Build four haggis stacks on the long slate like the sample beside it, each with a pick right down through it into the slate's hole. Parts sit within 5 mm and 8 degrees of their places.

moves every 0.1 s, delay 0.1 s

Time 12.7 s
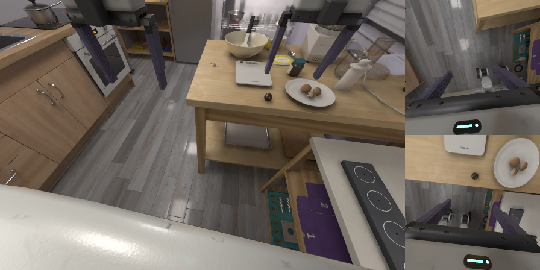C553 R565559351500600500598500481128e586504281 L457554331500600500598500481128e394499288 E511553

R501501499 L501500500 B515499444
B517499438
R501500500 B519499432
L501500500 B520499427
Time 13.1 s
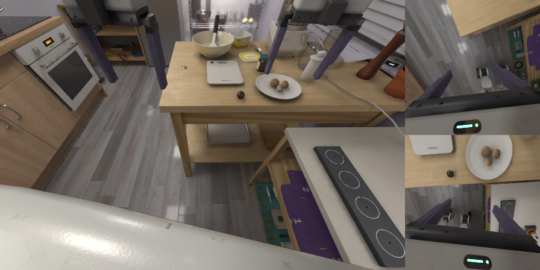C553 R565559350500600500598500481128e585504281 L457554331500600500598500481128e393499287 E511553

B521498424
R501500500 B521498423
B521498422
B521499423
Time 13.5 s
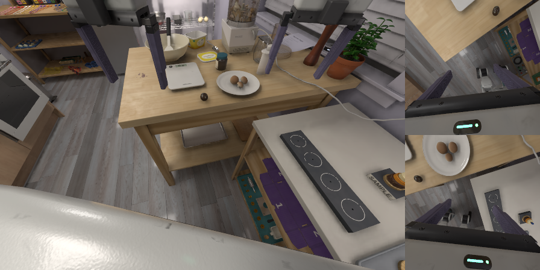C553 R565559351500600500598500481128e585504281 L458554331500600500598500481128e393499286 E511553

B521499425
B520499429
B518499433
B516499438
